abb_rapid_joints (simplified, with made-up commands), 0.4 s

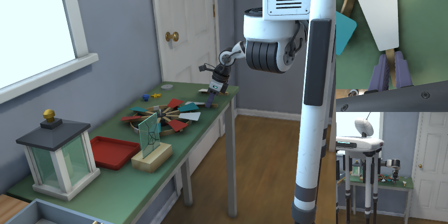R joints 109 101 -116 118 -89 38 -5, 562 -327 17, 40 8 -91, 17 -98 -1, 11. Torso joints 658. Base. Camera 62 858 565, 47 -79 -40, -88 -47 -11
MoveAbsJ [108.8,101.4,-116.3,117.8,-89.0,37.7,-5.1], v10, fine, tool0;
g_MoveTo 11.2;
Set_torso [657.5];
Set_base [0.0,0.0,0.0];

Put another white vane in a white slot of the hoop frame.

MoveAbsJ [109.0,104.2,-110.7,119.6,-81.8,41.6,-11.3], v150, fine, tool0;
g_MoveTo 0.2;
Set_base [0.0,0.1,0.0];
